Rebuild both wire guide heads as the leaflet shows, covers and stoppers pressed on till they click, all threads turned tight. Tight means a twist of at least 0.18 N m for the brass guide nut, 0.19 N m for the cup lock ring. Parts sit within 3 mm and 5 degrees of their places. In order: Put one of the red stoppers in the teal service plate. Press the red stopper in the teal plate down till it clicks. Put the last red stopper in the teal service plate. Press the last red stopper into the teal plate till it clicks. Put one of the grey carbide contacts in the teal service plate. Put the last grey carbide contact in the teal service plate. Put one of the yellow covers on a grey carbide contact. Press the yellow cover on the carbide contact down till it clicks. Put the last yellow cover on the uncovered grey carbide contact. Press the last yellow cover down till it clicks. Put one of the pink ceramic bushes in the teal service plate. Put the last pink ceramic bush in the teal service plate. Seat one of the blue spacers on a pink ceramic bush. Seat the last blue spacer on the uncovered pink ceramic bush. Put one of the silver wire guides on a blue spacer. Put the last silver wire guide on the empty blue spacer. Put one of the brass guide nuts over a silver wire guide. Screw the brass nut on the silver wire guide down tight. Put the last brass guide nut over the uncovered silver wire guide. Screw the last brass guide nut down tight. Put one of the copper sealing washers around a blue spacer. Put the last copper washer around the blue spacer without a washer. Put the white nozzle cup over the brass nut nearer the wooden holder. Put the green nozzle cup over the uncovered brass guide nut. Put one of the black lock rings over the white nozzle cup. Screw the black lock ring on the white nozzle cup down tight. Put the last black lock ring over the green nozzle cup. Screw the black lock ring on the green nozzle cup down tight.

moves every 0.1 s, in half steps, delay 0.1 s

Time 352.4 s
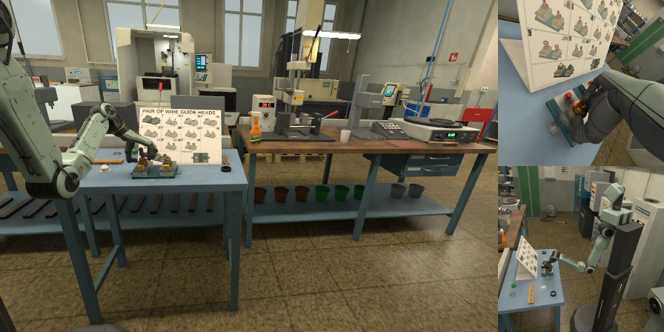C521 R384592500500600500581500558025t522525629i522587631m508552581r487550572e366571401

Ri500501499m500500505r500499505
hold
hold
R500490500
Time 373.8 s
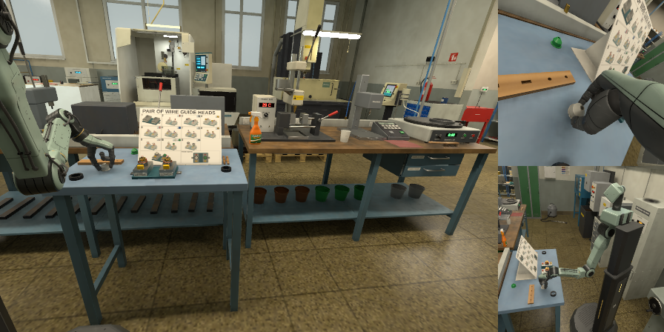C521 R338600504500600500571500570015t520532649i520581650m508552580r487550571e354569405

R543444497m500501498
R568446495t500507498i501493498r500501499
R583452493m500501498
R588458494r500501499
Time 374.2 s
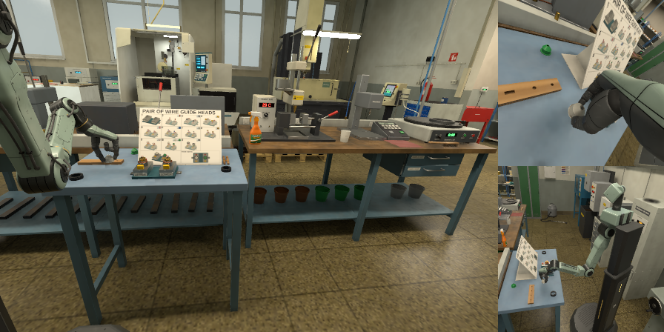C521 R347588503500600500571500570015t519533649i520581650m508553577r487551569e356569406

R588462494
R588464494
R590474493
R587486493
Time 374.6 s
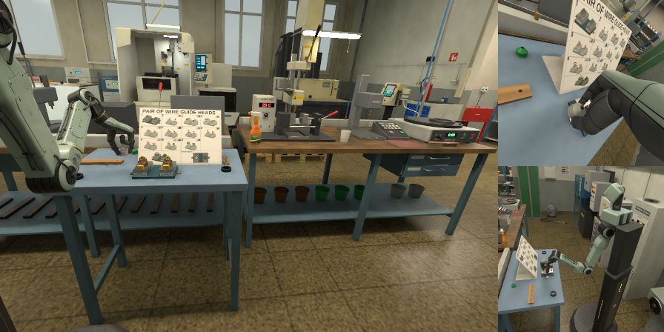C521 R366579502499600500571500570016t519533648i520581650m508554576r487552568e362569407

R576500493
R559510496
R532518499
R509518499
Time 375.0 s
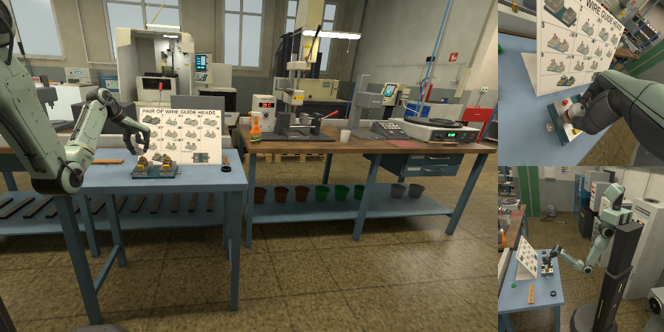C521 R383579501499600500571501570016t519533648i520581650m508554576r487552568e367570405

R500512500
R500504500
hold
hold
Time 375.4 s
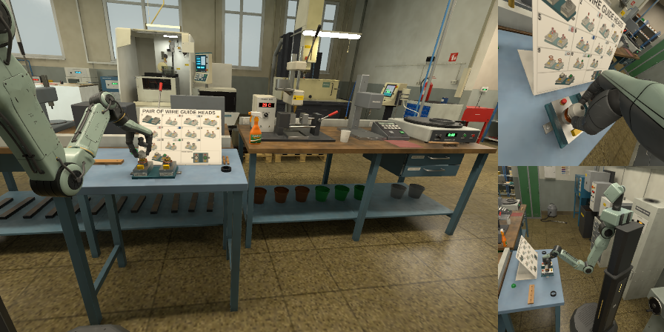C521 R384581501500600500571500570016t519533648i520581650m508554576r487552568e367570404

hold
R499500498
R499502498
R499504498
R499504498
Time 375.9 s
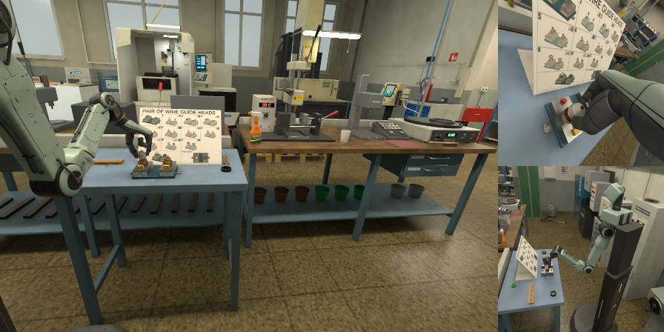C521 R384582500500600500571500570016t519533648i520581650m508554576r487552568e367570403

R502504499
R503506501
R503510501
R500514500
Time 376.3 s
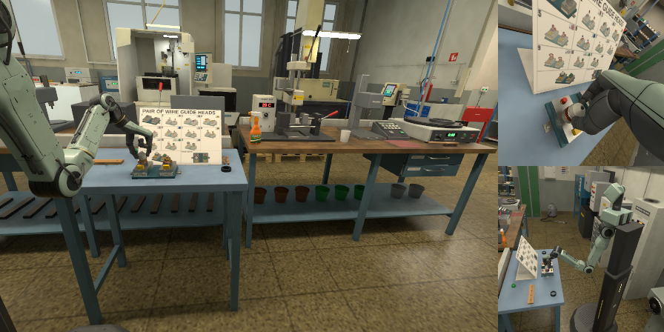C521 R384583500500600500571500570016t519533648i520581650m508554576r487552568e367570403

R500516500t502507499
R499516498
R499510498
hold
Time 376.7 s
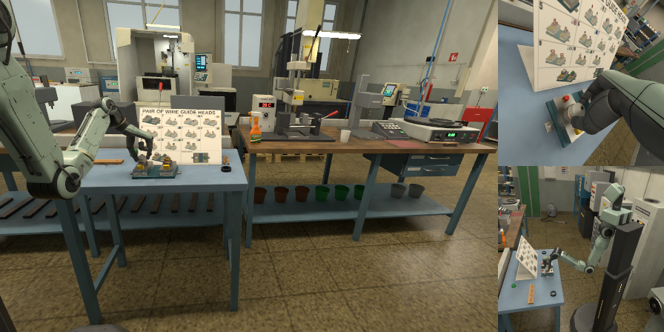C521 R384586500500600500571500570016t520533649i520581650m508554576r487552568e367571401

hold
Rt500504499i500497499
Rt500499500i500499500
Ri500501500
Rt500499500
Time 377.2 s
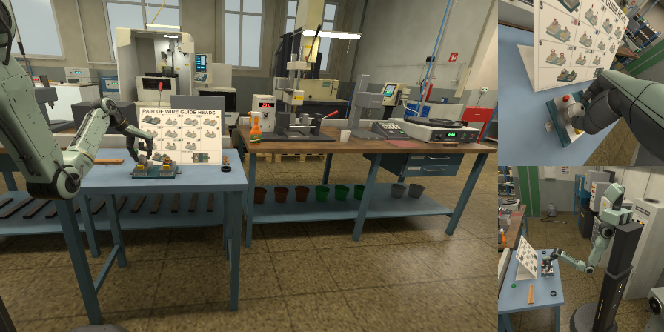C521 R384586500500600500571500570016t520532649i520581649m508554576r487552568e367571401

Rt500499500i500501500
Rt500498500i500501500
Rt500495500i500505500m500500501r500500501
Rt500494500i500505500m500499506r500498505
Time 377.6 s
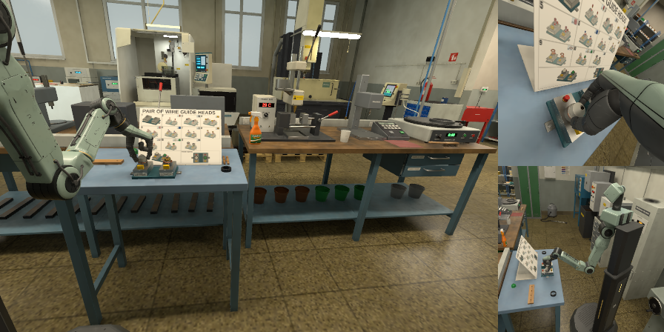C521 R384586500500600500571500570019t520530649i520583650m508554576r487552568e367571401

Rm500498509r500497508
Rt499498500i499501500m500498509r500497508
Rm499500507r500499506
Rr500500504
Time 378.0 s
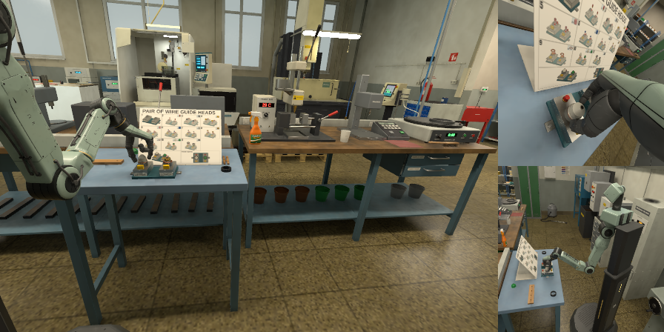C521 R384586500500600500571500570026t520525649i520588650m508552585r487549575e367571401

Rm500500503
Rm500500502
hold
R500494500
R500484500
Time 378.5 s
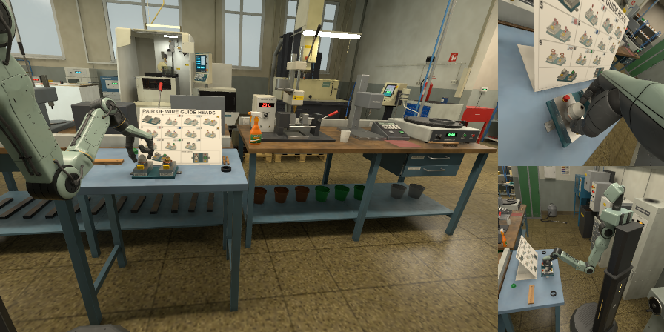C521 R384586500500600500571500570026t519525649i519588650m508552589r487549579e367571401

R495470503
R486456511500498500500
R465456527500496500500
R439472543499494498500
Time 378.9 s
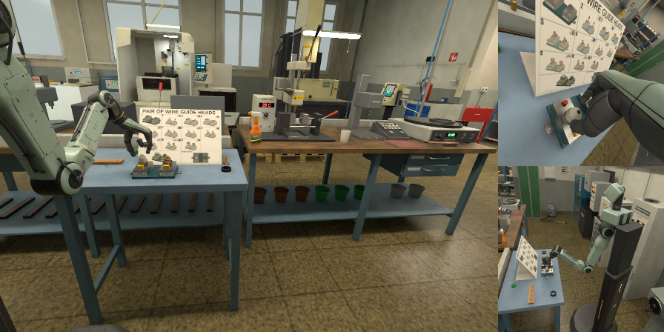C521 R382579502500600501571500571026t519525649i519588650m508552589r487549579e367570405

R422492553499494498500
R417506559500494500500
R415516560500492500500
R419522560500492500500
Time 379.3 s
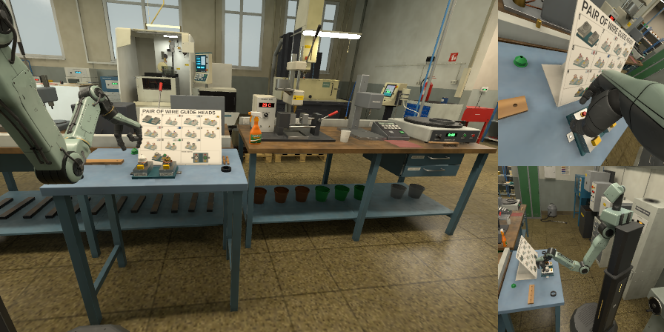C521 R365578514501600500567500574026t519525649i519588650m508552589r487549579e361566415

R422526560500492500500
R423526565500492500500
R432526573500494500500
R446526583500494500500
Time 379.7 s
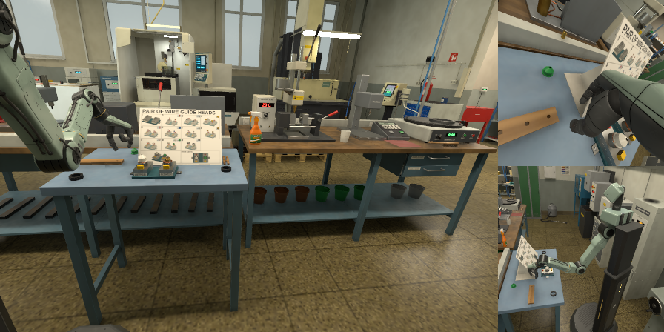C521 R348583528502600498563500578026t519525649i519588650m508552589r487549579e354560425

R464522590
R485516594504498502500
R499512590504498502500
R508510585504498502500
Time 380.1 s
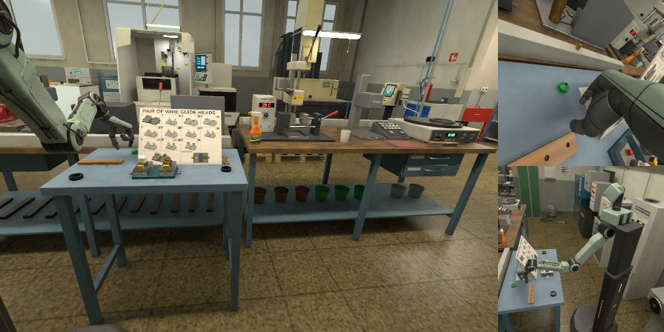C521 R341588548502600498561500579026t519525649i519588650m508552589r487549579e348549440

R512508580505498504500
R512510573505498504500
R513512563
R508516540
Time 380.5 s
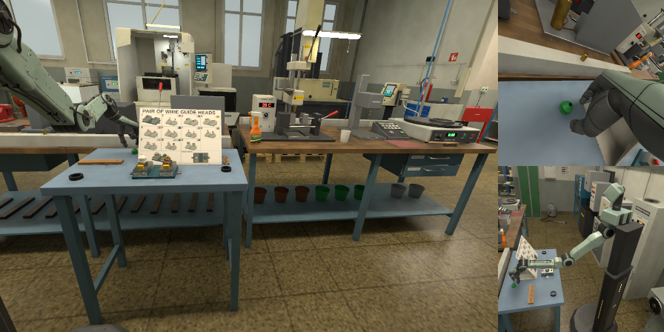C521 R342590565501600498559501580026t519525649i519588650m508552589r487549579e348536453

R506516517
R505512504
R503504501503500501500
hold
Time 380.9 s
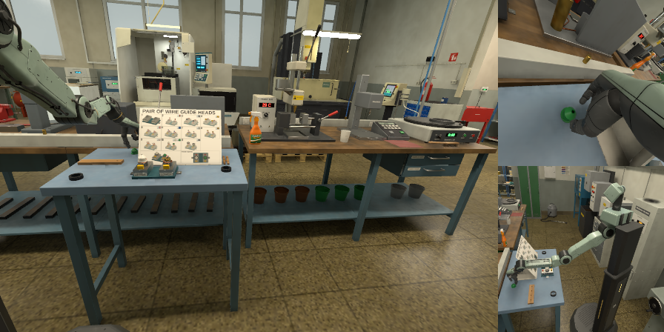C521 R343593569500600499559500580026t519525649i519588650m508552589r487549579e348529458

hold
hold
R501508502
R499516503t500502500
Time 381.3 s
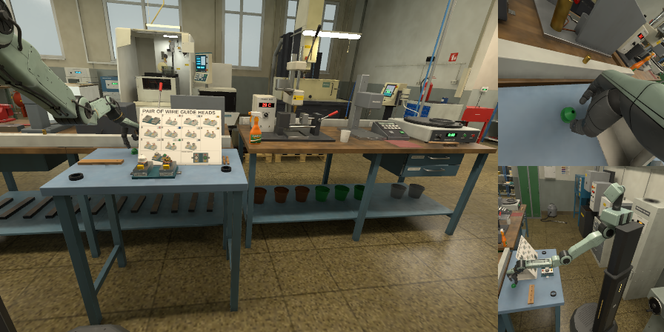C521 R343593569500600500559500580026t519525649i519588650m508552589r487549579e348530458

R498528504t500501500
R495538503t500504500i500497500m500500499
R495532503t500501500i500499500m500501500
R497520502t500501500i500497500
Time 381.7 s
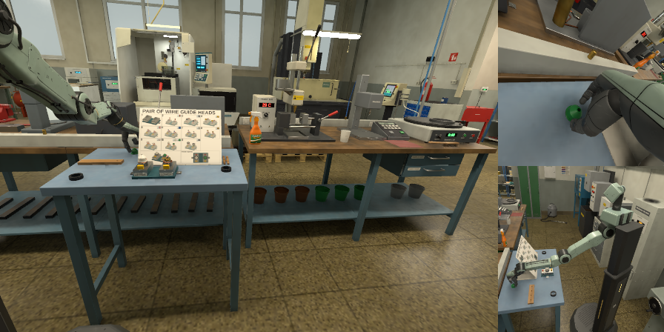C521 R343600570500600500559500580023t520527649i519587650m508552589r487549579e348526460

R500508500t500503500i500497500
R500502500t500501500i500499500m500500501
hold
Rt500504499i500496499m500500499r500500499
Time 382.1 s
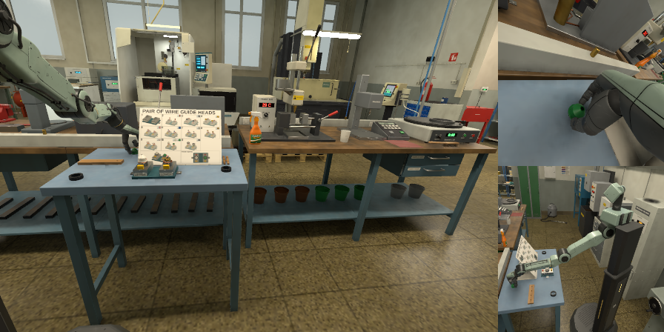C521 R342602570500600500559500580021t520529649i520585650m508553589r487549579e347524461

Rt500501500i500499500m500500501r500500501
Rt500504500i501497500m500500501
Ri500498501m500500501
Rt500504500i500497500
Rt500504500i500496500
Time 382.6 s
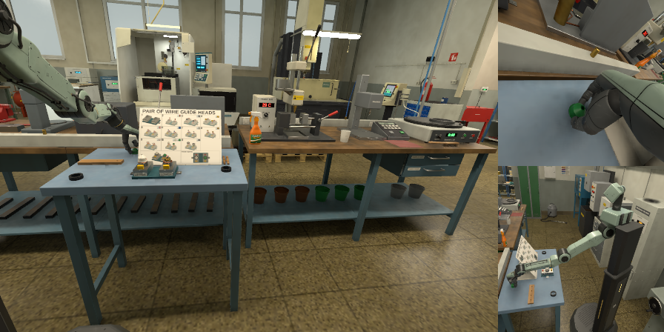C521 R342602570500600500559500580016t520533649i520583650m508552590r487549580e347524461

Rt500501499i500497499r500500499
Rt500505499i501494499m500500497r500500497
Rt500506498i501493498m500499496r500500496
Rt501507499
Rm500500496r500500497
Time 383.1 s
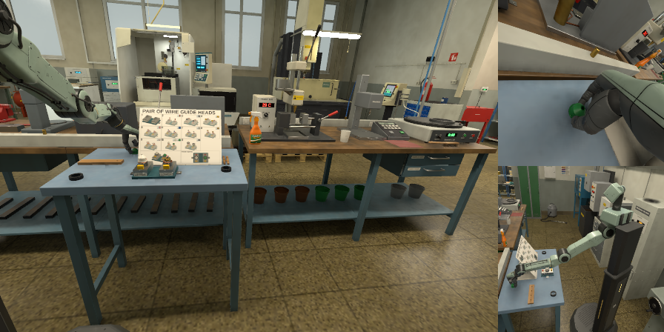C521 R342602570500600500559500580014t520533648i520581650m508552587r487549577e347524461

Rm500500496r500500497
Rt500507498m500500496r500500497
R500498500m500500496r500500497
R500488500m500500496r500501497
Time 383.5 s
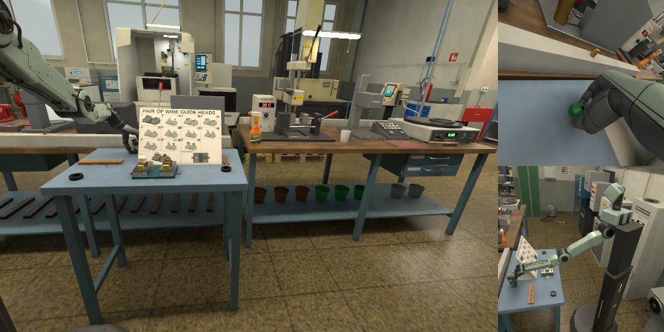C521 R342602570500600500559500580014t520534649i520581649m508552582r487549574e347524461

R501478497
R500464493t501506499i501493499m500501497r500501497
R498450485
R494452475m500501498r500501497
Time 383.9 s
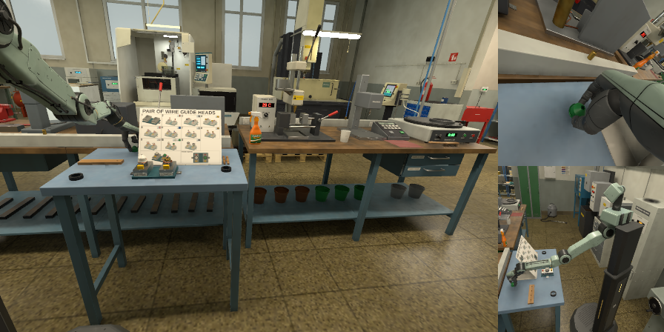C521 R342597569500600500559500580014t519534648i520582649m508552578r487550570e348528459

R492464460501500502500
R490472450
R491474444498498501500
R492472439498498501500
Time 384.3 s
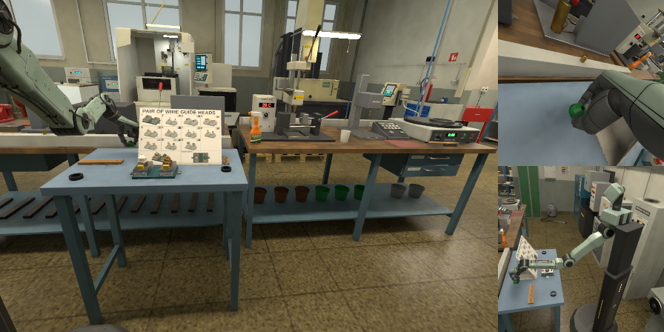C521 R341588561499600502560499580014t520534648i520581650m508553576r487551567e348539450

R493472432499498503500
R501470426
R512468422
R526470420499498503500
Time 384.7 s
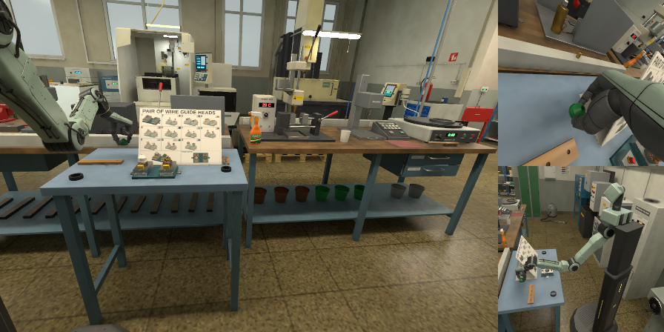C521 R340582547498600502558499581014t520534648i520581650m508553576r487551567e349550439

R550474424
R570480431
R584484438
R590490444
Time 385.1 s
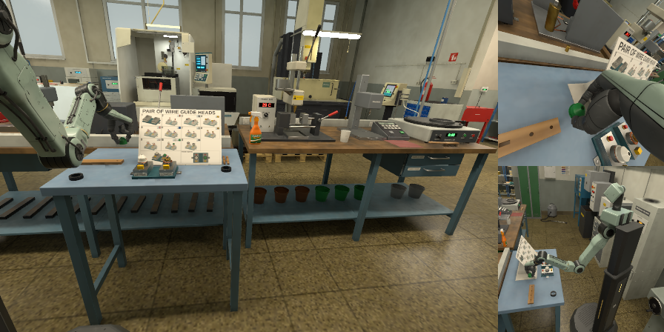C521 R350576530496600503558499582014t520534648i520581650m508553576r487551567e355559427

R594496451
R596500457498500497500
R599502462498502497500
R600504464496502498500
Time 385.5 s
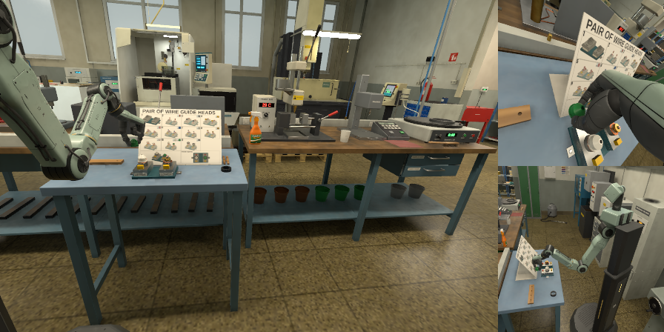C521 R367574520497600503558500582014t520534648i520581650m508553576r487551567e364565418

R601504465
R600506468498502497500
R599506469
R591508469498502497500
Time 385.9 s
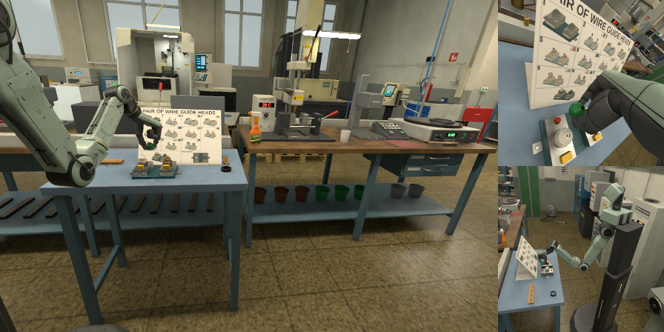C521 R392575511498600501558500581014t520534648i520581650m508553576r487551567e372567413

R578514475
R558520480
R533524489
R511522495
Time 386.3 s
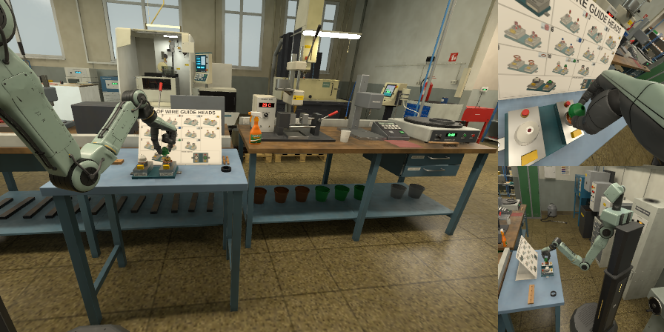C521 R410578505499600500559500581014t520534648i520581650m508553576r487551567e377568409

R500512500
hold
R500500500
hold
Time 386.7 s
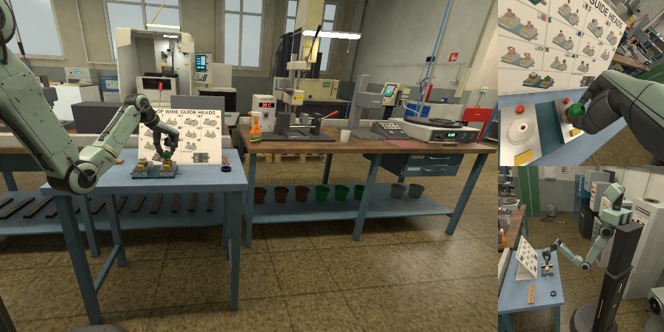C521 R411581505500600500559500581014t520534648i520581650m508553576r487551567e377569407

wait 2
R499500498
R499502498
R499504498
hold
R500504500
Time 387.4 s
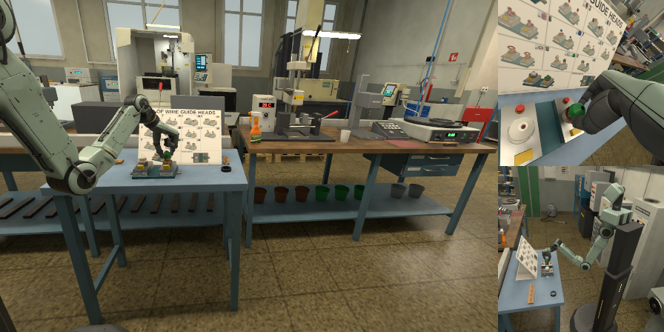C521 R411582505500600500559500581014t520534648i520581650m508553576r487551567e376569407

R503506501
R503510501
R500514500
R499516498
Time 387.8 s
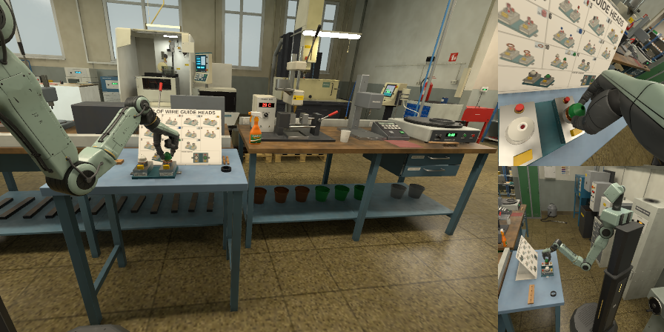C521 R411584505500600500559500581014t520534648i520581650m508553576r487551567e376569406

R499516498
hold
R500502500
hold
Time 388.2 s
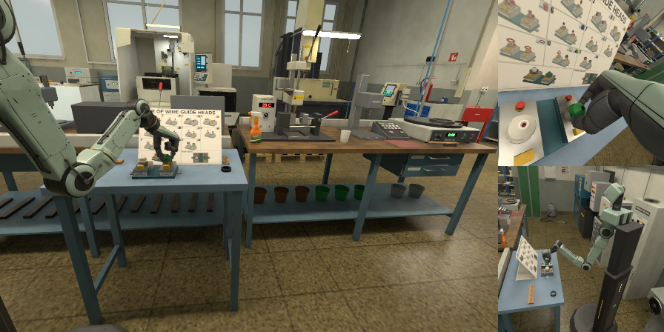C521 R411586505500600500559500581014t520534648i520581650m508553576r487551567e376570405

hold
Rt501504499i500497499
Rt500501500i500499500
Rt500499500i500501500
Rt500499500
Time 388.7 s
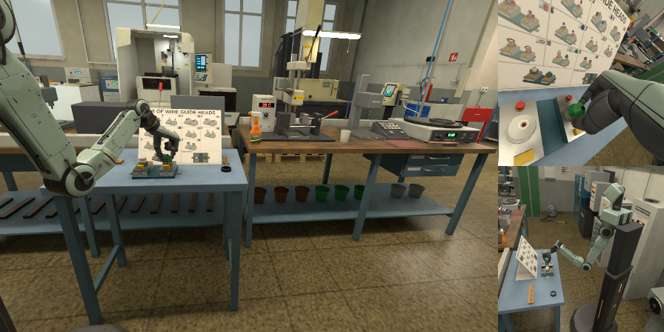C521 R411586505500600500559500581015t520533649i520582650m508553576r487551567e376570405

Rt500499500i500501500
Rt500499500i500501500
Rt500495500i500505500m500500501r500500501
Rt500494500m500499506r500498506
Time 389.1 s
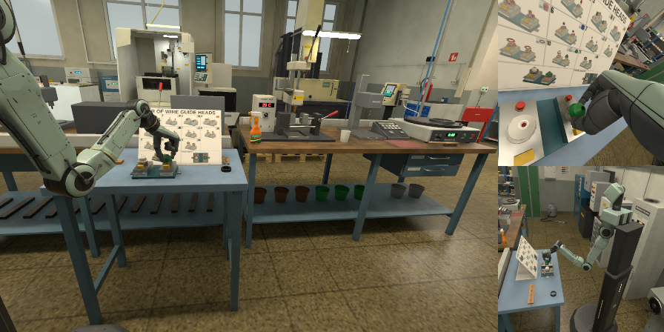C521 R411586505500600500559500581018t520532649i520584650m508553576r487551567e376570405

Rt500494500m500500507r500497508
Ri499500500m500500507r500498508
Rm500500507r500500506
Rm500500506r500500504
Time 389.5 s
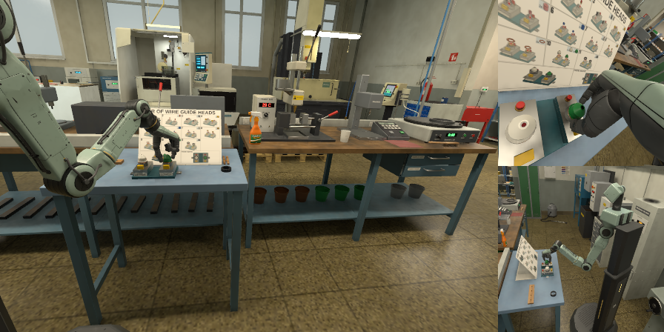C521 R411586505500600500559500581026t520525649i520588650m508553583r487548575e376570405

Rm500500503
Rm500500502
Rr500500501
R500494500
R500484500
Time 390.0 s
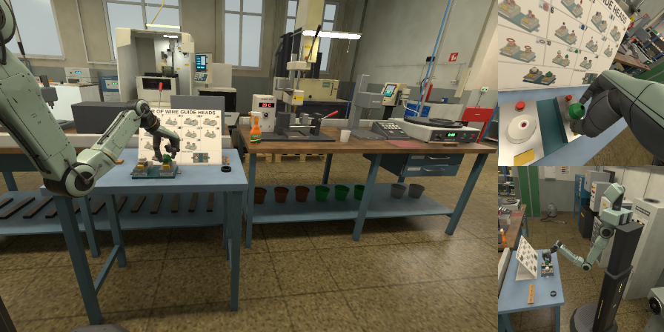C521 R411586505500600500559500581025t520525649i519587650m508552589r487548579e376570405

R492468498
R475454494
R449460487499498498500t500496500i500504500
R420476477499496498500t500493500i500507500
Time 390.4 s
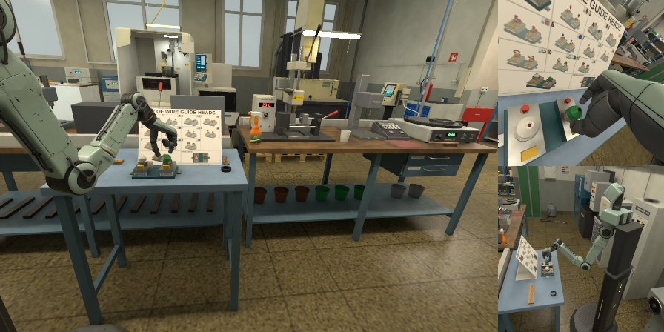C521 R409580504500600500559500581026t520525649i519587650m508552589r487548580e376569407

R400490472498494501500t500492500i500508500
R393496472498494501500
R393500472498494501500
R395500471
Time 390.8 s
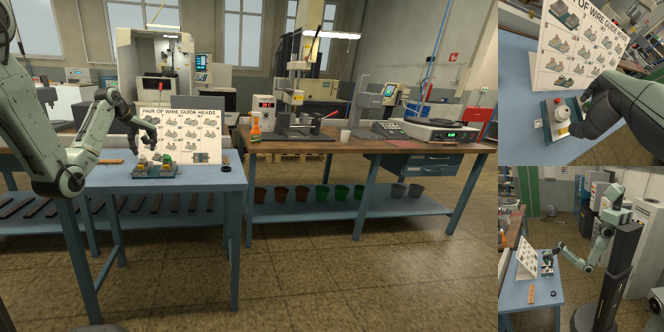C521 R386576498501600500556499583038t519517649i519596650m508552590r487548580e370571402

R395508471499494503500
R396516473499494503500
R396526473498494501500
R396532473498494501500
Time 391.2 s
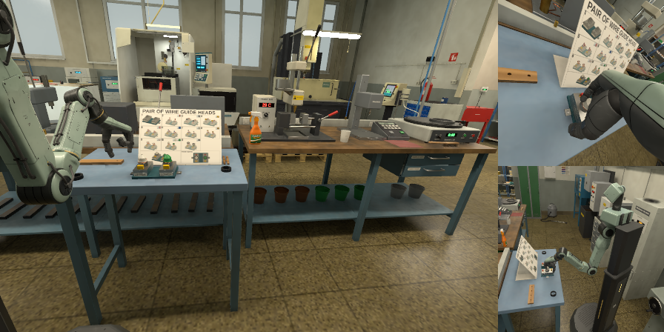C521 R363578492501600501553499585038t519517649i519596650m508552590r487548580e364572396

R399536474498494501500
R400536472499494503500
R400534472499494503500
R401534474
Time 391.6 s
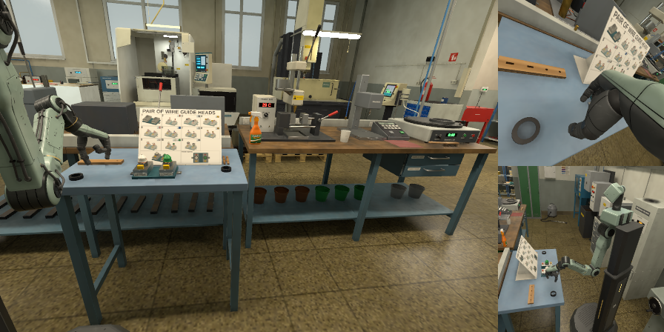C521 R340586485501600500549499587038t519517649i519596650m508552590r487548580e361573391

R412536477498496501500
R429538481499494503500
R454536486
R480530494
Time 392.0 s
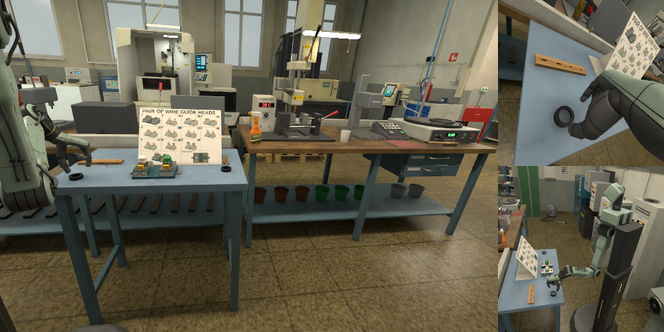C521 R324593481501600500547499589038t519517649i519596650m508552590r487548580e358573389

R494520499
hold
R500502500
hold
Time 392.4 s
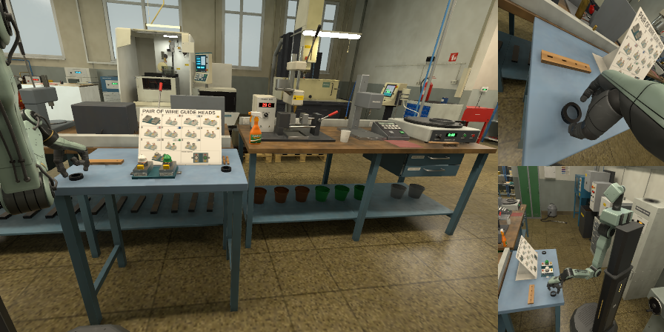C521 R321597480500600500546500589038t519517649i519596650m508552590r487548580e358573388

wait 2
R498508501
R494518501t500503500i500498500
R494522501t500504500
R495520503t501508500i501494500m500500498r500501498
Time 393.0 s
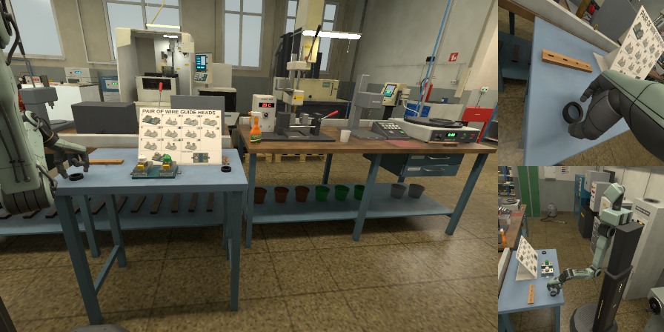C521 R320599480500600500546500589038t519517649i519596650m508552590r487548580e359573387

R497512502t500500501i500499500m499500500r500501500
Rt500498500
Rr500499501
Rt500502500i500498500
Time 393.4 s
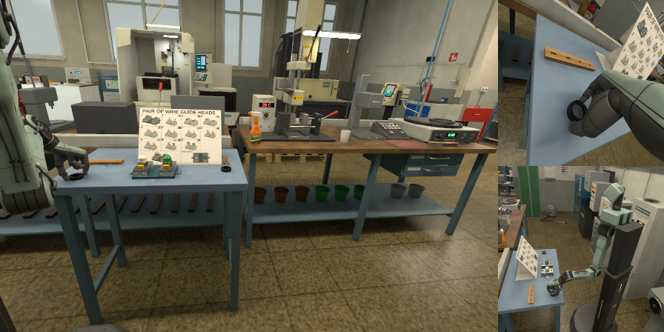C521 R320602481500600500546500589032t520521649i520592650m508552589r487549579e359573387

Rt500505500i500495500
R500500500t500505500
Rt500505500i500495500
Rt500502500i500498500
